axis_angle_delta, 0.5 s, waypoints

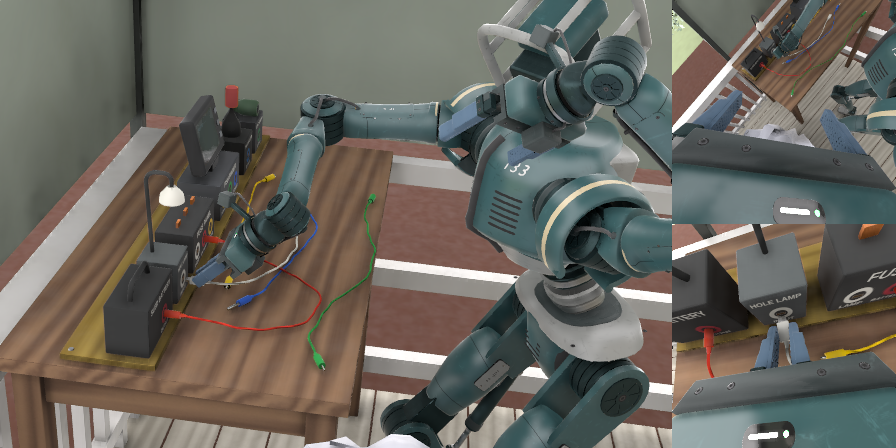R 607 -129 875, 67 -27 -69, -38 -92 -1, 15. L 307 297 1301, 38 -63 -67, -91 -13 -39, 110. Base. Camera 812 1298 1747, -27 -85 -46, -96 26 7

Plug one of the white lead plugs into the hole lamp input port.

right position: 1.4 -0.5 0.1; rotation: 0.23 -0.58 0.78 0.1; gripper: 0.0
base: 0.0 0.0 0.0
